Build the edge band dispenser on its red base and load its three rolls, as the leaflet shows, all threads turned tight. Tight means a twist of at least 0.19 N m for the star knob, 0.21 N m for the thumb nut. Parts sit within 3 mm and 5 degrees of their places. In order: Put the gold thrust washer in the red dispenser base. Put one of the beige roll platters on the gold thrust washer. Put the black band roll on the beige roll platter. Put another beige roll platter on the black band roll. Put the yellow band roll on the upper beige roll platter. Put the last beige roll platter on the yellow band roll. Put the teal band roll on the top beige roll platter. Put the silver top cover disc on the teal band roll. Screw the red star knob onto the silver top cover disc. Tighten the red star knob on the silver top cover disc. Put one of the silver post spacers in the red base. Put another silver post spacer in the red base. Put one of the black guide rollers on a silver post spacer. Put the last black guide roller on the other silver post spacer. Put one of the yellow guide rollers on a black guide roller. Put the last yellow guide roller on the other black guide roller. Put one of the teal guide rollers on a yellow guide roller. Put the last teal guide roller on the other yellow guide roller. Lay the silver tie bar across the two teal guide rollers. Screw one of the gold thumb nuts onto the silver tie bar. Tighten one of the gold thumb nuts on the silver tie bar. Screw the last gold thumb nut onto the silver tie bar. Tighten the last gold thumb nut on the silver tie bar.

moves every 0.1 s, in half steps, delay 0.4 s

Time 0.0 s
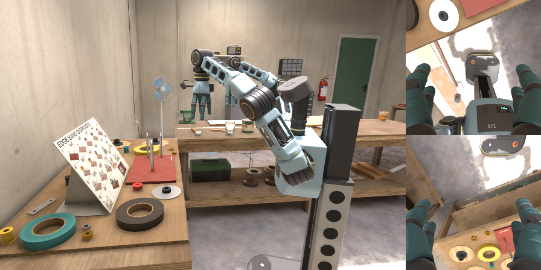C515 R540546593500600500476500403112t519434631i519566631m481566631r481434631e607526598 L498545498500600500524500597112t519566631i519434631m481434631r481566631e545527450

R502498498 L502500498
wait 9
R502496498 L502496498
R502486498e498488500 L502486498e498488502
R502472498e498472500 L502472498e498472500
R502458498e500456500 L502456498e498458500
R502446498e498448498 L504444498e498452504
R502436498e494446494 L504436498e503448512
R502436498e494446496 L502438498e505446514
R502442498e496448498 L502444498e503448508
R502448498e498448500 L502448498e500450504
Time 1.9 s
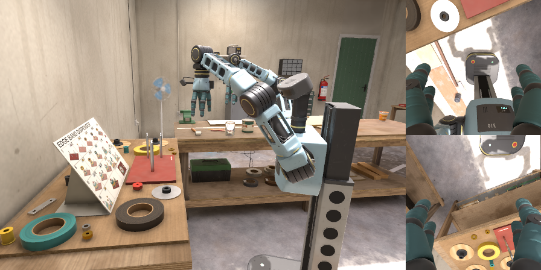C515 R540540593500600500476500403112t519434631i519566631m481566631r481434631e607520597 L498539498500600500524500597112t519566631i519434631m481434631r481566631e545521451

R502448498e498450500 L502450498e498450502
R502448498e498450500 L502448498e498450502
R504450498e500450500 L502450498e496450498
R504448498e500448500 L502448498e498450502
R502448498e498448500 L502448498e498450500
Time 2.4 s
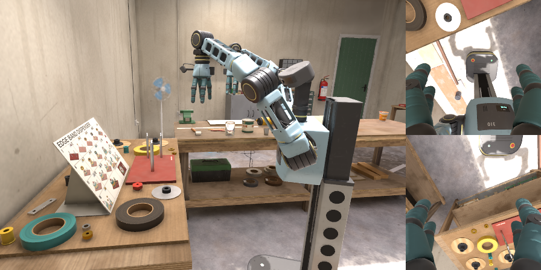C515 R540527593500600500476500403112t519434631i519566631m481566631r481434631e607508597 L498526498500600500524500597112t519566631i519434631m481434631r481566631e545509452

R502448498e498448500 L502448498e498450500
R502448498e498448500 L502448498e500450502
R502450498e500450500 L502452498e494452496
R502460498e502452506 L504460498e495452488
R502474498e502466506 L504476498e495466488
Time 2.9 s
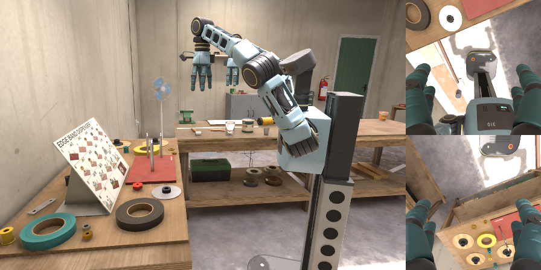C515 R540516593500600500476500403112t519434631i519566631m481566631r481434631e607496597 L498515498500600500524500597112t519566631i519434631m481434631r481566631e545498452

hold
L502496498
hold
hold
hold
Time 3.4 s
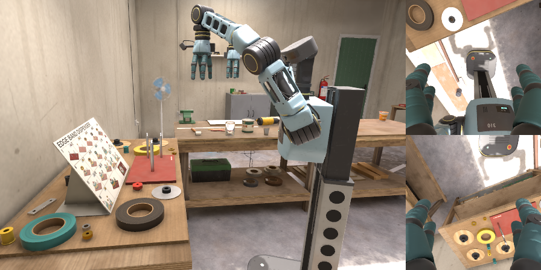C515 R540507593500600500476500403112t519434631i519566631m481566631r481434631e608488598 L498507498500600500524500597112t519566631i519434631m481434631r481566631e545489450

hold
B504497503
B512491509
B521485515
B529480520
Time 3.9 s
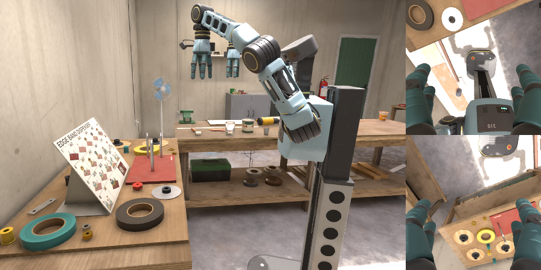C515 R540507593500600500476500403112t519434631i519566631m481566631r481434631e608488598 L498506498500600500524500597112t519566631i519434631m481434631r481566631e545489450

B536475525
B542471530
B548468533
B552466536
B554464538
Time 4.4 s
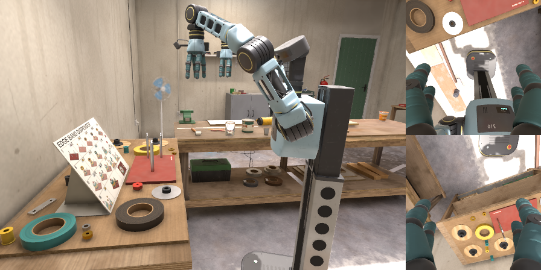C515 R524507599500600500482500402112t519434631i519566631m481566631r481434631e591488608 L488506502500600500518500598112t519566631i519434631m481434631r481566631e538489458

B555463539
B555463538
B554464537
R506498496 B551466535
B546469533
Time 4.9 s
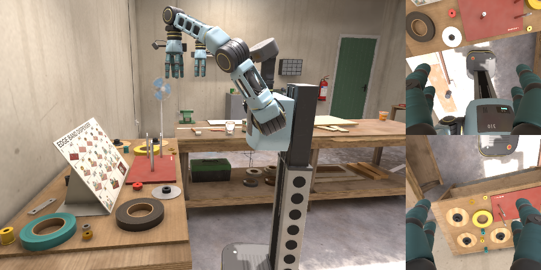C515 R487507611500600500496500400112t519434631i519566631m481566631r481434631e552488629 L465507510500600500504500600112t519566631i519434631m481434631r481566631e520489472

B540473529
B534477524
B527481519
B518487513
B510493507
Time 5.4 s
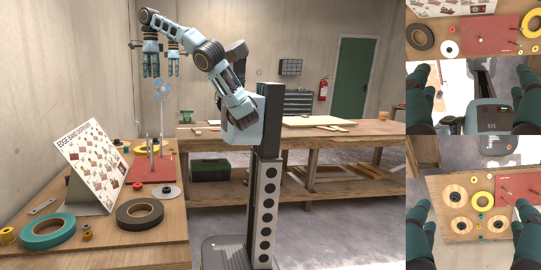C515 R450508616500600500509500400112t519434631i519566631m481566631r481434631e514488643 L442507513500600500491500600112t519566631i519434631m481434631r481566631e503489483

hold
hold
hold
hold
hold
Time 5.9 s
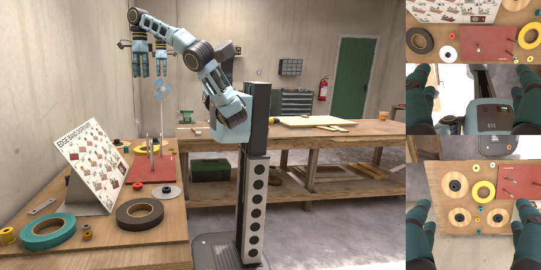C515 R439507617500600500514500401112t519434631i519566631m481566631r481434631e501488647 L434506514500600500487500599112t519566631i519434631m481434631r481566631e496488486

hold
hold
hold
R517514513t500504500i500496500m500496500r500504500e504512524
R526534530500496500500t500512500i500488500m500488500r500512500e515526549
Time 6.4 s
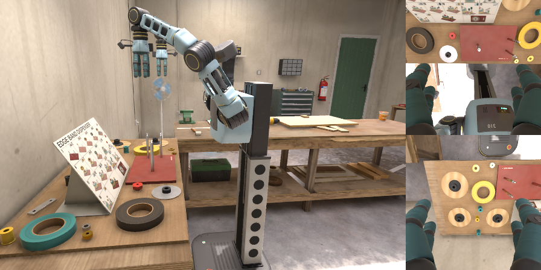C515 R439507617500600500513500401112t519434631i519566631m481566631r481434631e500488646 L435506514500600500487500599112t519566631i519434631m481434631r481566631e496489486

R541560551500474500500t500512500e527548580
R555578569500448500500t500511500i500489500m500489500r500511500e536570596
R563592574500424500500t500511500i500490500m500490500r500510500e548580597
R565598574500412500500t500511495i500489498m500489498r500511498e558584584
R560600566500404500500t500511491i500489494m500489494r500511494e561582570
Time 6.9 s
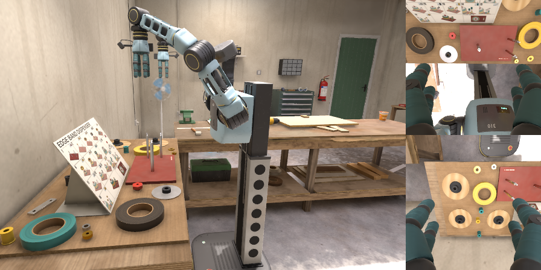C515 R443513621500600500518500402096t519444631i519557632m481557632r481443632e503492654 L435506513500600500487500599112t519566631i519434631m481434631r481566631e496489486

R556598561502400498500t500517482i500488487m500488487r500512487e560582558
R549598551502398498500t500514485i500484483m500484483r500516483e559574542
R545598543502398498500t500510489i500487485m500487485r500513485e566558526
R538600532502398500500i500491490m500491490r500509490e577530507
R534602524502400500500e574516497
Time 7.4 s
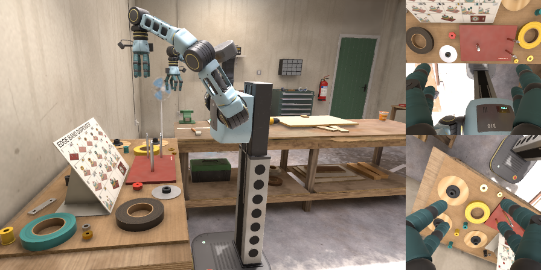C515 R456534638499600499574500433061t519463622i519540626m481540626r481460626e516511673 L435506514500600500487500599112t519566631i519434631m481434631r481566631e496489486

R527604510502402500500t500502499i500497499m500497499r500503499e552522501
R518604497500400500500t500508496i500488495m500488495r500512495
R505602478500400500500t500503499i500495498m500495498r500505498
R494600462500400500500t500498501i500502500m500502500r500498500
R485592447500400500500t500495502
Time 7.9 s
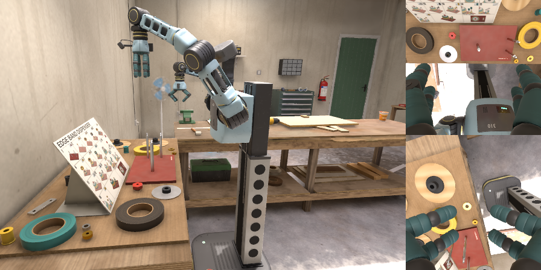C515 R463557645500600500600500504037t519474611i519527611m481527611r481473611e531520676 L435506514500600500487500599112t519566631i519434631m481434631r481566631e496489486

R478586435500400502500
R471582426500400502500
R469582418500400502500
R464588414498402502500i500501500m500501500r500499500
R465596416498404502500
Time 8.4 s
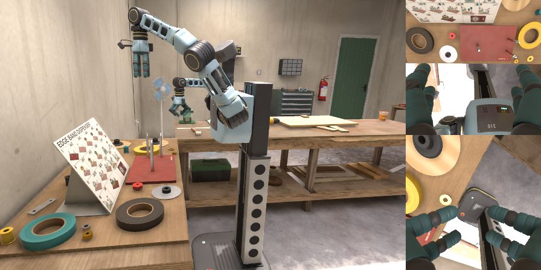C515 R461580637501600500568500573035t519474611i519525611m481525611r481475611e524528680 L435506514500600500487500599112t519566631i519434631m481434631r481566631e496489486

R469606428498410502500
R476612441500420502500
R486600463500442502500
R495580480500464502500
R500548494
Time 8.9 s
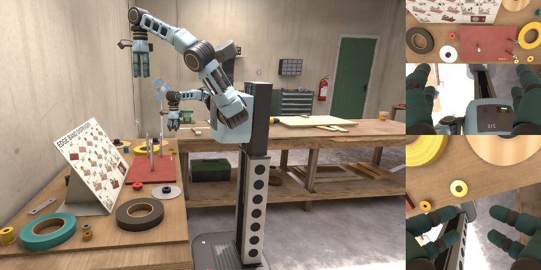C515 R453600619501600500500500600037t519474611i519526611m481526611r481474611e499548680 L435506514500600500487500599112t519566631i519434631m481434631r481566631e496489486

hold
hold
hold
hold
hold
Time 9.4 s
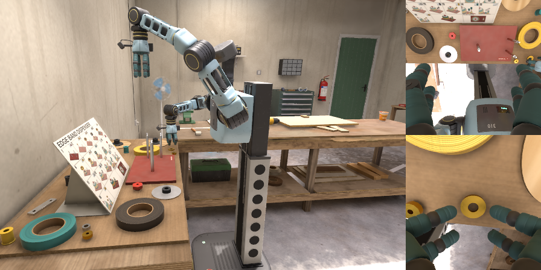C515 R451616614501600500472500596037t519474611i519526611m481526611r481474611e494558678 L435506514500600500487500599112t519566631i519434631m481434631r481566631e496489486

hold
hold
R502496498
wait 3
R502522496
R502544496
R502554496
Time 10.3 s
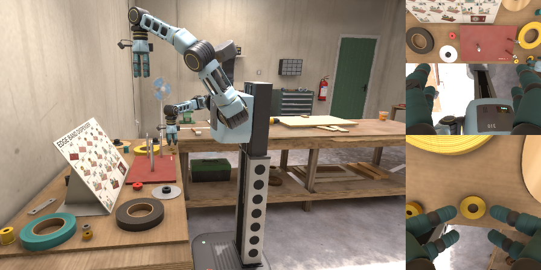C515 R451616614500600500472500596037t519474611i519526611m481526611r481474611e494558678 L435506514500600500487500599112t519566631i519434631m481434631r481566631e496489486

R502546498
R502528498
hold
hold
hold
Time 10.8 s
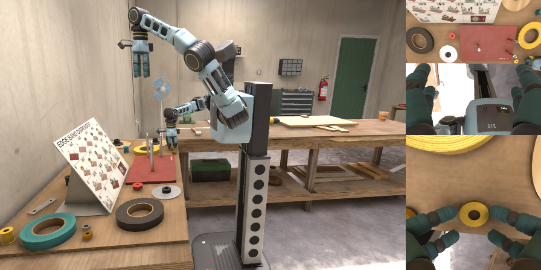C515 R451623614501600500472500596037t519474611i519526611m481526611r481474611e493561677 L435506514500600500487500599112t519566631i519434631m481434631r481566631e496489486

hold
Rt500510499i500490499m500490499r500510499
R500506500
hold
Rt500501499i500497499m500494499r500506499
Rt500501499m500498499r500501499
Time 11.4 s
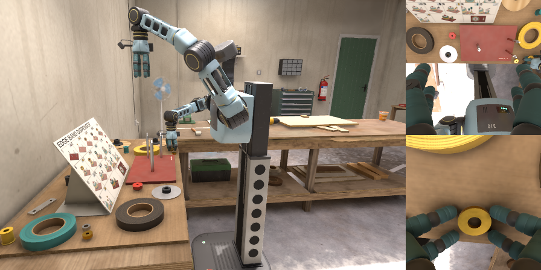C515 R451625614500600500472500596036t519474611i519526611m481526611r481474611e493561677 L435506514500600500487500599112t519566631i519434631m481434631r481566631e496489486

Rt500503498i500496497m500496497r500503497
Rt500504498i500495497m500496497r500504497 L502500498
R502498498
R502484500
R502468500
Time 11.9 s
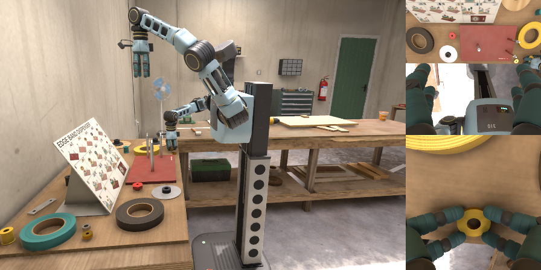C515 R451625614500600500472500596021t519482609i519519609m481518609r481482609e493561677 L435506514500600500487500599112t519566631i519434631m481434631r481566631e496489486

R494462504m500496498
R483464509
R459460523t500503498i500496498m500495497r500504498
R434456536
R415448552
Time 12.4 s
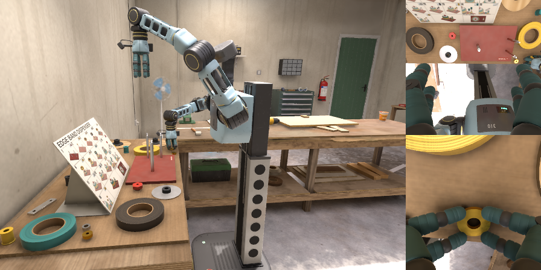C515 R451623614500600500472500596016t519484608i519517608m481517608r481484608e493560677 L435506514500600500487500599112t519566631i519434631m481434631r481566631e496489486

R406448564
R411456574
R423470581
R437490586
R452506587
